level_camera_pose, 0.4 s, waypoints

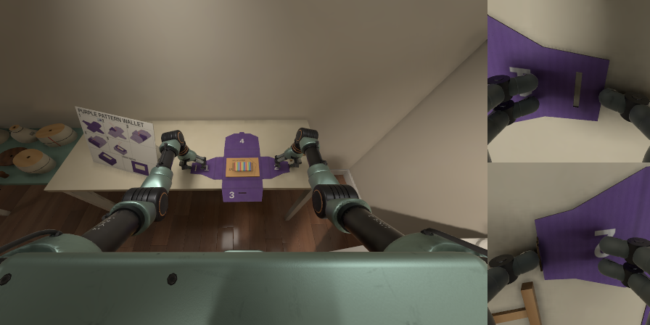R 221 748 465, -19 98 0, -98 -19 -2, 54, tips 0 -36 134, 12 35 135, -12 35 135. L -255 754 457, 19 98 0, -98 19 -2, 54, tips 0 36 134, 12 -35 135, -12 -35 135. Base. Head 0 57. Camera 765, 0 84 54, 100 0 0
R555687366481598500402481498054t500500500i500500500m500500500 L436689364519598500402519498054t500500500i500500500m500500500 B500500500 E500500

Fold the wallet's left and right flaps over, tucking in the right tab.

R552687366481598500402481498054
